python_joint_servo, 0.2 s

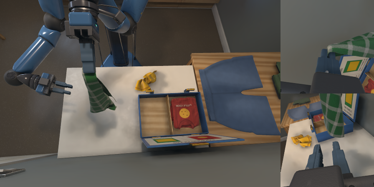R joints 30 13 76 75 -108 -95, 498 -221 273, 20 95 -24, 98 -20 0, 22. L joints -41 32 125 -36 -100 -75, 563 -35 600, 88 0 -47, -47 -1 -88, 2. Torso joints 832. Base. Camera 751 64 947, -31 9 -95, 6 100 7
right.servo_j([0.526, 0.222, 1.333, 1.308, -1.879, -1.665])
right.gripper.move(0.022)
left.servo_j([-0.720, 0.561, 2.183, -0.635, -1.754, -1.301])
left.gripper.move(0.002)
torso.move(0.832)
base.move(0.000, 0.000, 0.000)

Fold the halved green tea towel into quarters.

right.servo_j([0.526, 0.222, 1.332, 1.308, -1.879, -1.665])
left.servo_j([-0.703, 0.582, 2.152, -0.613, -1.769, -1.301])
left.gripper.move(0.000)
